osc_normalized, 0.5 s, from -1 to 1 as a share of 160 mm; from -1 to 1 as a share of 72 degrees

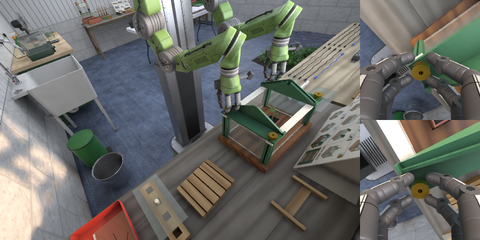R 412 -147 208, 0 0 -100, 90 -44 0, 15, tips 18 -15 146, 18 16 147, -18 14 147, -18 -18 147. L 420 154 204, 0 0 -100, 77 -63 0, 15, tips 18 16 147, 18 -15 147, -18 -18 147, -18 16 147. Base. Camera 750 -570 661, -64 36 -68, 61 77 -17

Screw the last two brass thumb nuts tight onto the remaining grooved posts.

[-0.004, 0.002, 0.001, 0.000, 0.001, 0.599, 0.78, 0.000, 0.000, 0.000, 0.000, 0.000, 0.000, 0.000, 0.000, 0.000, 0.000, 0.035, 0.001, -0.004, -0.002, -0.003, 0.000, 0.000, 0.549, 0.78, 0.000, -0.006, 0.001, 0.000, 0.000, 0.000, 0.000, 0.026, -0.006, 0.000, -0.012, -0.002, 0.000, 0.000, 0.000]
